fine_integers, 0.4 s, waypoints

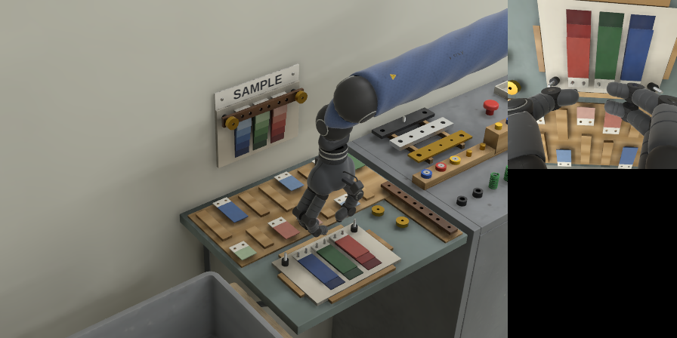R 643 -57 61, -1 0 -100, 12 99 0, 38, tips 0 -31 159, 15 30 160, -15 29 160. Base. Camera -317 1038 1225, 61 -55 -57, -67 -74 0
64321,-5675,6059,-1817,-31272,-20,3793,0,-3093,15857,1517,2951,16033,-1517,2949,16036,0,0,0

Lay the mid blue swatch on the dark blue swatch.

79080,672,5523,-1827,-31327,-20,3800,0,-3114,15860,1517,2964,16025,-1517,2962,16028,-5,-5,-4
